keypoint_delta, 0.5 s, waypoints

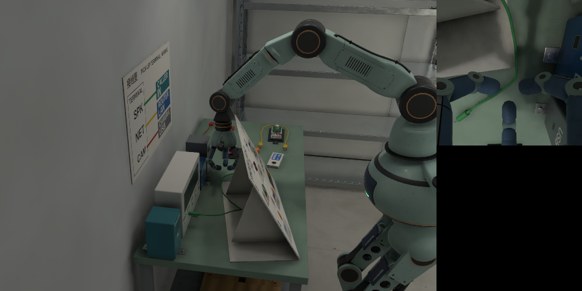R 32 746 1332, 5 99 -11, -80 10 60, 26, tips 0 -21 133, 18 10 133, -18 10 133. Base. Camera 797, 1 44 90, 100 -1 0

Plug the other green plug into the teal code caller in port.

R550502537468502487493499521t500500500i501500500m500500500 B500500500
